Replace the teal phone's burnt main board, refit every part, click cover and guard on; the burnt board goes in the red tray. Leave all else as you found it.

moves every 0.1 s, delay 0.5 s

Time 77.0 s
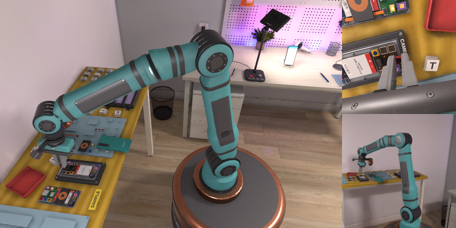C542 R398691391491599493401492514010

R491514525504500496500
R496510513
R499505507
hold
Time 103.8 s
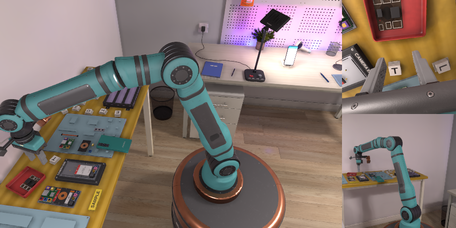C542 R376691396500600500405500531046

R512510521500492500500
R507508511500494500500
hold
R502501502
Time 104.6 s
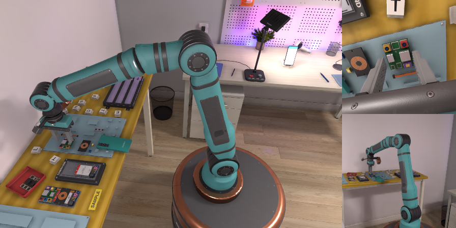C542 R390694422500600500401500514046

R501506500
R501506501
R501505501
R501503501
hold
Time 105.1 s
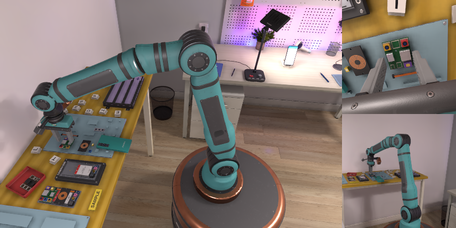C542 R390695422500600500401500513046

hold
hold
R501499500500500500492
hold
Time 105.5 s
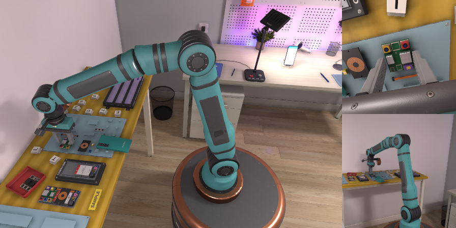C542 R390697422500600500401500513046

hold
R501497501
R501494501
R501490501
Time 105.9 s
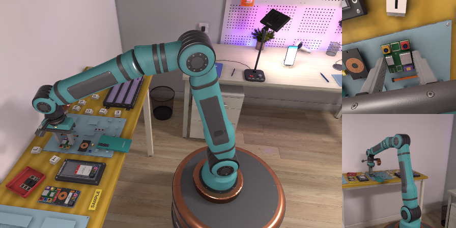C542 R390698422500600500401500513046

R502487499
R504484493
R508483483
R514484468
R520488455
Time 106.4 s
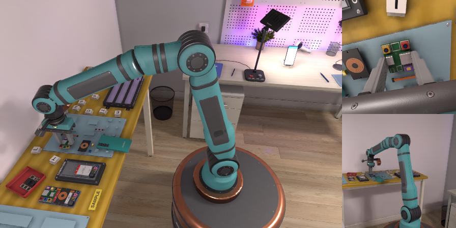C542 R390697422500600500401500513040

R524492444
R526496439
R525500442
R522504449
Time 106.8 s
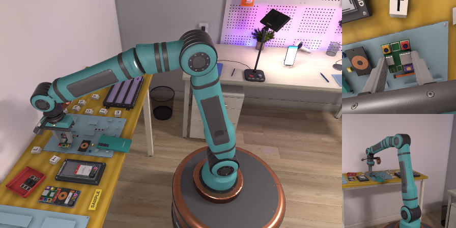C542 R391693421500600500401500513040

R517507463
R511508475
R507507486
hold
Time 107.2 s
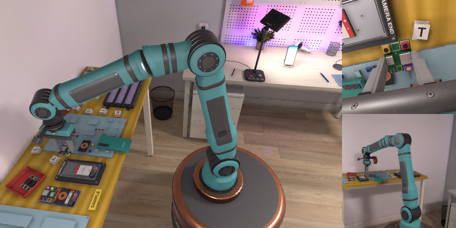C542 R398690405500600500401500513040

hold
hold
hold
R501499501
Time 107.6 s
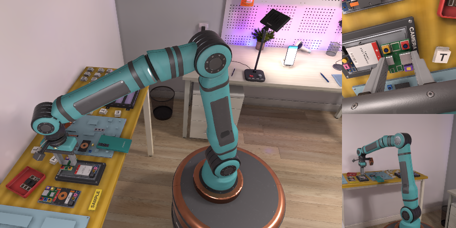C542 R404692391500600500401500513040

R501501501
R501502501
R501503500
R501503500
R501502500
R501501500
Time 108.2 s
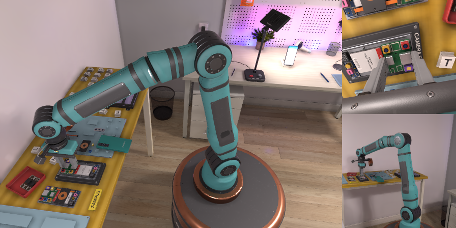C542 R404694390500600500401500513040

R501500501
hold
hold
hold
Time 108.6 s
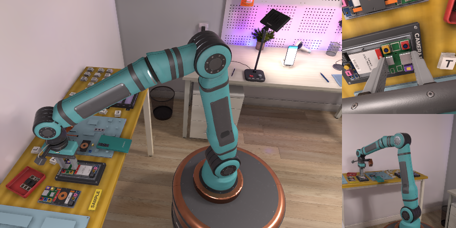C542 R404695390500600500401500513040

R501499500500500500506
hold
hold
hold
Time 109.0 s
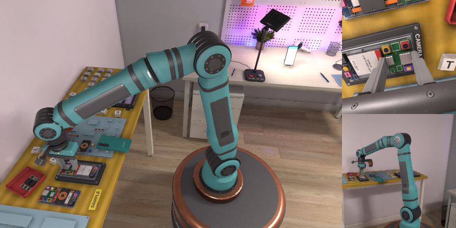C542 R404696390500600500401500513040

R501498501
R501497501
R501495501
R502494500
hold
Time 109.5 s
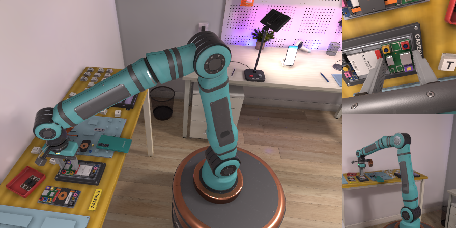C542 R404696390500600500401500513046

R502496500
R502497500
R501497500500500500470
hold
hold
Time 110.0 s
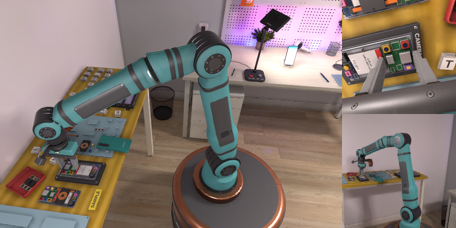C542 R405695390500600500401500513046

hold
R502500501
R502501501
R502503501
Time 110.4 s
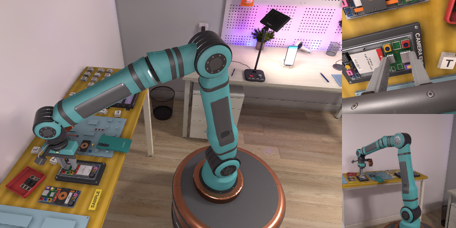C542 R405694389500600500401500513023

R501504500
R501506500
R501508500
R501512500
R501517500
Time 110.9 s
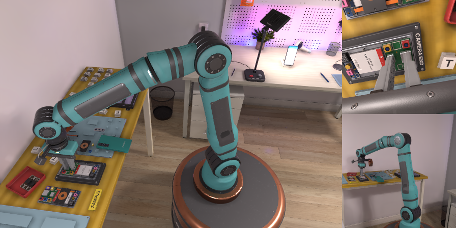C542 R405695389500600500401500513016

R501519500500500500500
hold
hold
hold
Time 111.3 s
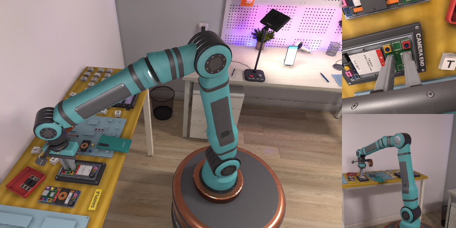C542 R405695390500600500401500513017

R501510500
R501503500
R501500500
R501497500
R501493500
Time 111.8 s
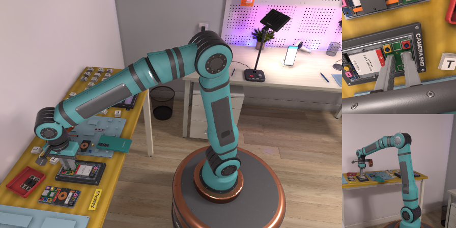C542 R405696390500600500401500513017

R501489502
R499485508
R496485518
R492488531
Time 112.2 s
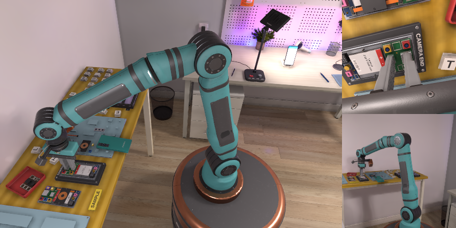C542 R405695389500600500401500513017

R488492543500500500540
R485495553500500500540
R483497558500500500540
R483498561500500501532
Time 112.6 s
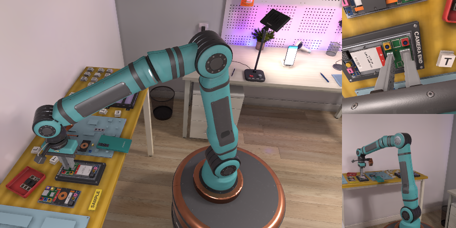C542 R405693390500600500401500513016

R483499561
R483500561
R483502560501500500500
R485507553
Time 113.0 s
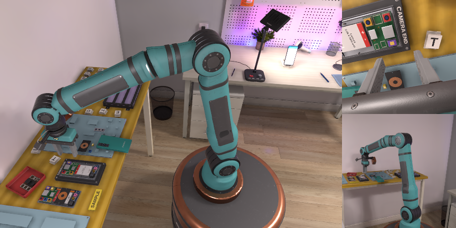C542 R400690403500600500401500513061

R488513544
R492516530
R496516518
R498512508
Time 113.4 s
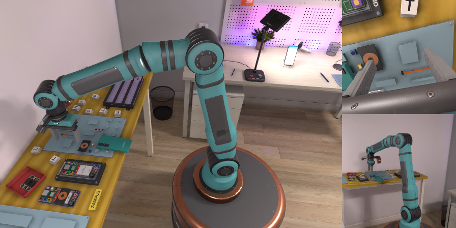C542 R394691422500600499401500513083

R500506503
R501501501
hold
hold
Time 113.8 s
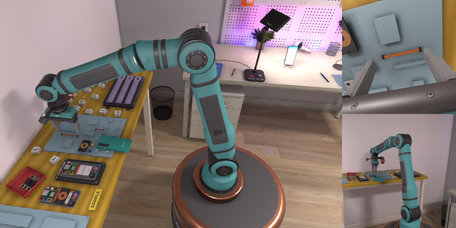C542 R390695436500600500401500513083

R501501500
R501503500
R500505500
R500506500
R501505501
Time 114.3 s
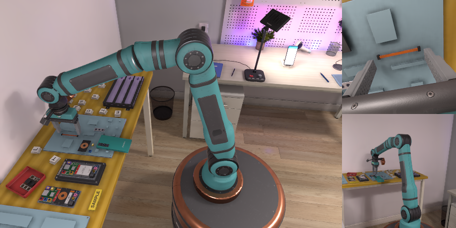C542 R389697437500600500401500513083

R501504501
hold
hold
R501499500
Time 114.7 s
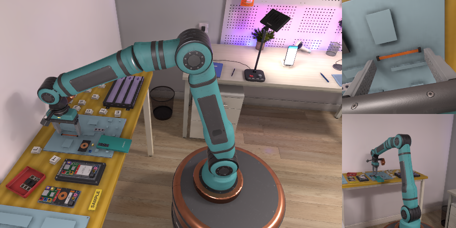C542 R389699437500600500401500513083

hold
hold
R501498500500500500492
hold
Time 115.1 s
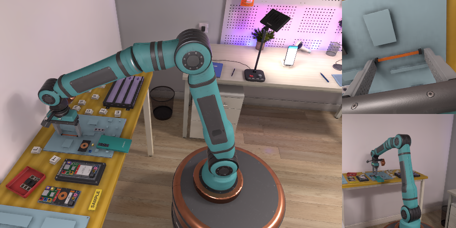C542 R389700437500600500401500513083

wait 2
R501498501
R501496501
R501493501
R501489500
R503484498
R505479494
R512477485
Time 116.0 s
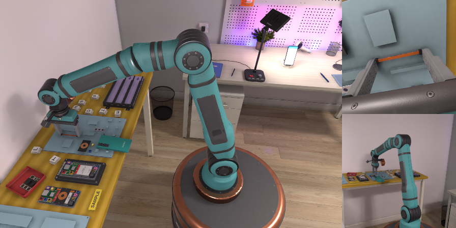C542 R389700437500600500401500513077

R520478473
R528484461
R533490453
R536495448
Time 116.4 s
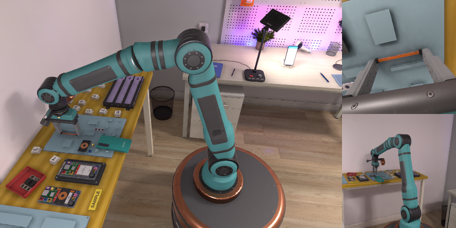C542 R389698437500600500401500513077

R538498446
R538498446
R538498446
R536501449
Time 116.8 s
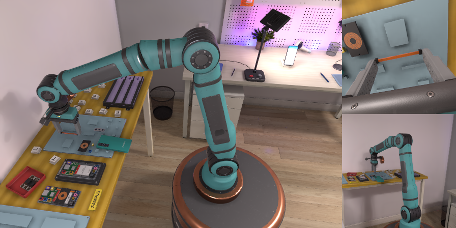C542 R394691430500600501401500513077

R532504455
R526508464
R518510476
R512509486
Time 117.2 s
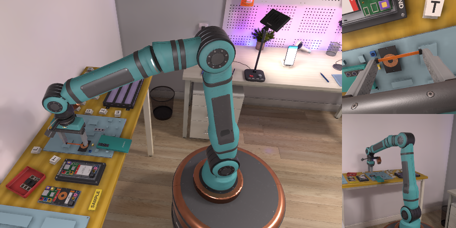C542 R406690413500600501401500513077

hold
R503502498
hold
R501499500
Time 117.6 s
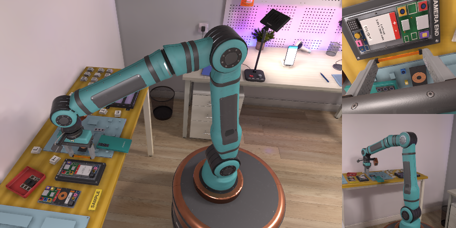C542 R416692399500600501401500513077

hold
hold
R501500500
R501501500
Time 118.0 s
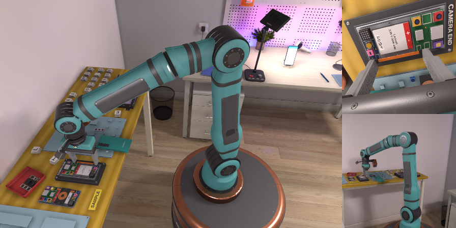C542 R419694395500600501401500513077

R501503500
R501503500
R501503500
R501502500
R501501500
R501500501
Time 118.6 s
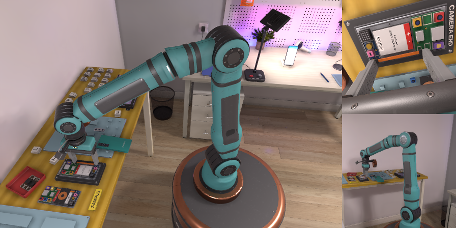C542 R419695395500600500401500513077

R501500501
hold
hold
R501499500500501501505
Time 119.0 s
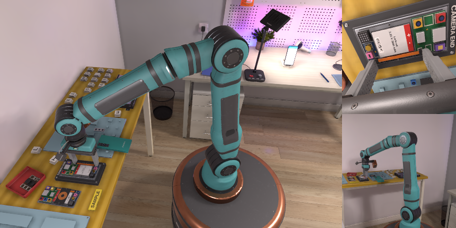C542 R419696395500600500401500513077

hold
hold
R501499500500500500500
R501498501
R501496501
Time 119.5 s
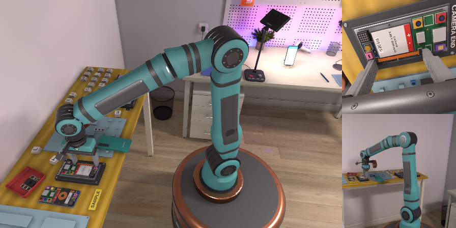C542 R419697395500600500401500513077

R501494501
R501493500
R501493500
hold
hold
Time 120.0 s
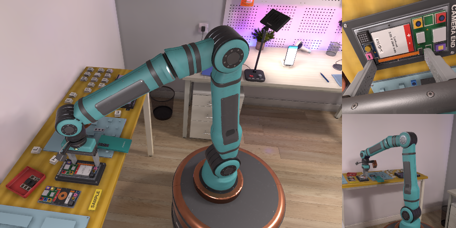C542 R419697395500600500401500514082

hold
R501498501500500500481
hold
hold
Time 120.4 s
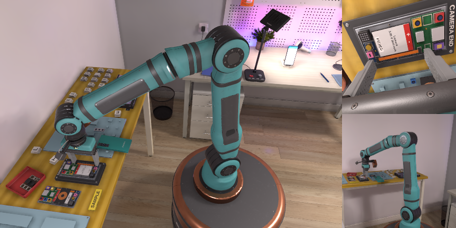C542 R419695395500600500401500514082

hold
R501500500
R501503500
R501506500
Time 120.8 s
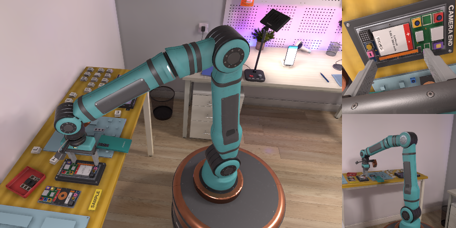C542 R419695395500600500401500514070

R501506501
R501507501
R501507501
R502511501500500499500
R502515500499500496500
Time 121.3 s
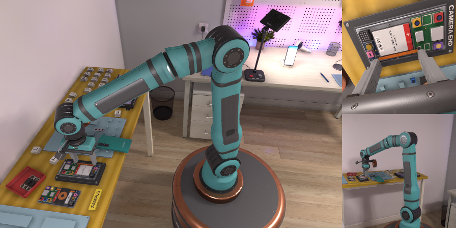C542 R419695395500600501401500514063

R503516500499500495500
R503517500
R502517500501500498500
R501517501502500504500
R500517501502500506500
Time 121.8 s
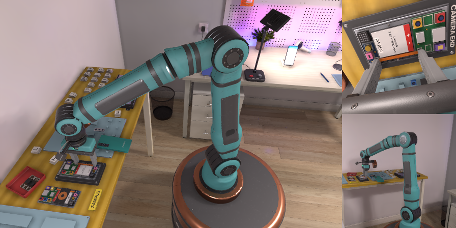C542 R419696395500600500401500514063

hold
R500517501501500503500
R501517501501500499500
R501517500501500498500
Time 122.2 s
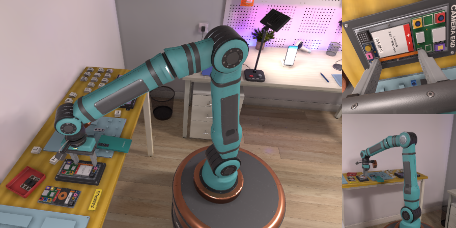C542 R419696395500600499401500514063

hold
hold
hold
hold
